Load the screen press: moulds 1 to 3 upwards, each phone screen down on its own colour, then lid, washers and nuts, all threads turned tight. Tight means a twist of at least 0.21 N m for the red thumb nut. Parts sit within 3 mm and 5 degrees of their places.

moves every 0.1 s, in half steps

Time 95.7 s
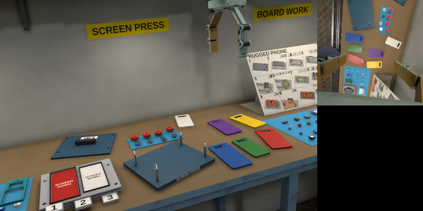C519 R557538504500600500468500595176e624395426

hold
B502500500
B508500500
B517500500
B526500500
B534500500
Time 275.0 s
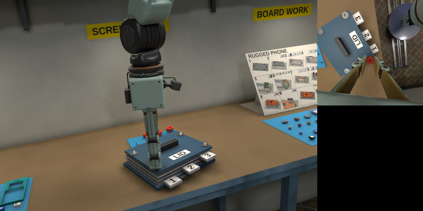C519 R487593425500600500492500400029e532413372

R503500500500584500500
R503500500500582500500
R503500500500558500500
R501500501499528499500
hold
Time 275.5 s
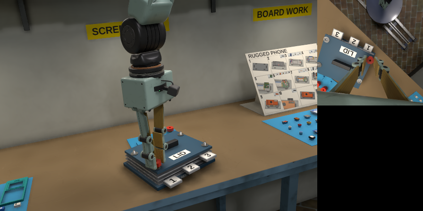C519 R487593425500600500439500420029e532413372

hold
R503500500501498501508
hold
hold
hold
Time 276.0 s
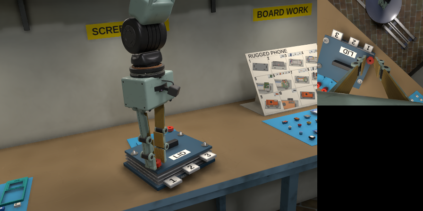C519 R487593425499600500439500421037e532413372

R500498500499498499500
R497500500499474499500
R499500499500442500500
R500500500500422500500
R500500500500416500500
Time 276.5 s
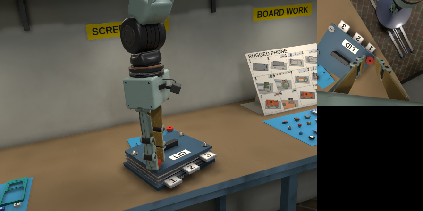C519 R487593425500600500469500405037e532413372

R499502501500416500500
R500500500500416500500
R500498500500416500500
R500500500500416500500
R500500500500416500500
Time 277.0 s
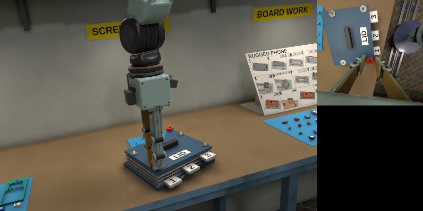C519 R487593425500600500543500410037e532413372

R500500500500416500500
R500500500500416500500
R500500500500418500500
R500500500500418500500
R500500500500416500500
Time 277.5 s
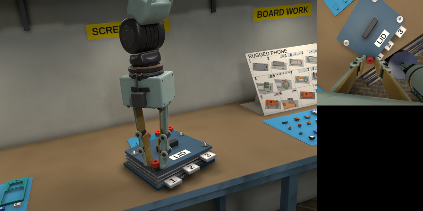C519 R487593425500600500593500463037e532413372

R500500500500416500500
R500500500500416500500
R501500499500416500500
R500500500500416500500
R500500500500416500500
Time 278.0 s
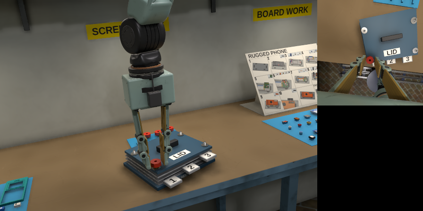C519 R487593425500600500593500538037e532413372

R500500500500416500500
R500500500500418500500
R500500500500418500500
R500500500500416500500
R500500500500416500500
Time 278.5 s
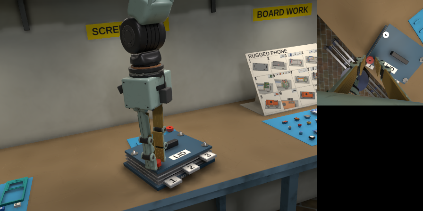C519 R487593425500600500542500591037e532413372

R500500500500416500500
R500500500500416500500
R500500500500416500500
R500500500500418500500
R500500500500416500500
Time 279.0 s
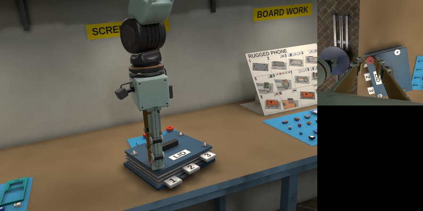C519 R487593425500600500468500595037e532413372

R500500500500416500500
R500500500500416500500
R500500500500416500500
R500500500500416500500
R500500500500416500500
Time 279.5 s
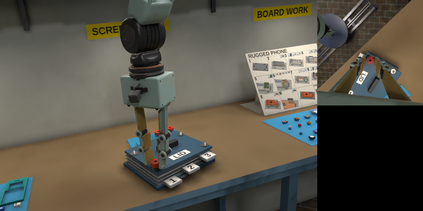C519 R487593425500600500412500547037e532413372

R500500500500418500500
R500500500500418500500
R500500500500428500500
R500500500500458500500
hold
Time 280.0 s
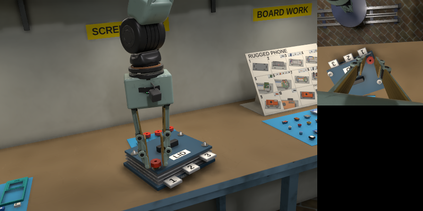C519 R487593425500600500401500486037e532413372

hold
R500500500500502500489
hold
hold
hold
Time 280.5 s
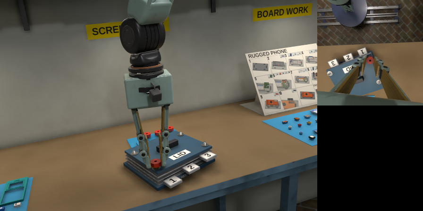C519 R487593425500600500401500486029e532413372

hold
hold
R501500501500512500500
R501500501500544500500
R500500500500572500500
R500500500500584500500
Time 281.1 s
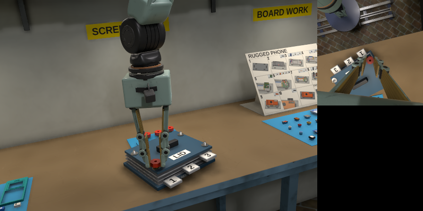C519 R487593425500600500401500513029e532413372

R500500500500584500500
R503500500500584500500
R503500500500584500500
R501500501500584500500
R500500500500584500500
